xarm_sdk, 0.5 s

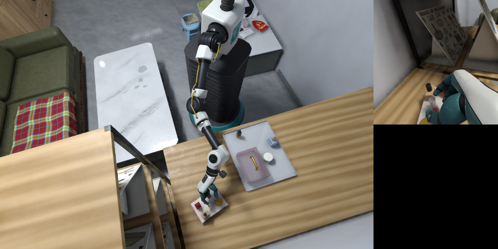R 448 -806 114, 63 -36 -69, -49 -87 1, 17, tips 15 24 124, 15 70 125, 7 42 69, -10 41 62, -22 40 56. Base. Camera 473 -872 1141, -33 29 -90, 80 58 -10
arm.set_servo_cartesian([448.0, -805.8, 114.1, 179.6, -46.3, -29.3])
arm.set_gripper_position(150)
arm.move_thumb(15.1, 24.2, 123.9)
arm.move_index(14.9, 70.1, 125.3)
arm.move_middle(6.7, 42.2, 69.1)
arm.move_ring(-10.4, 40.9, 62.0)
arm.move_little(-21.7, 40.0, 56.0)
base.move(0.0, 0.0, 0.0)

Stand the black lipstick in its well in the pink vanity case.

arm.set_servo_cartesian([434.4, -679.6, 124.3, 179.9, -43.5, -28.2])
arm.set_gripper_position(176)
arm.move_thumb(15.1, 22.5, 124.0)
arm.move_index(14.8, 71.6, 125.0)
arm.move_middle(5.8, 43.9, 73.6)
arm.move_ring(-10.3, 41.0, 65.9)
arm.move_little(-21.7, 39.9, 58.0)
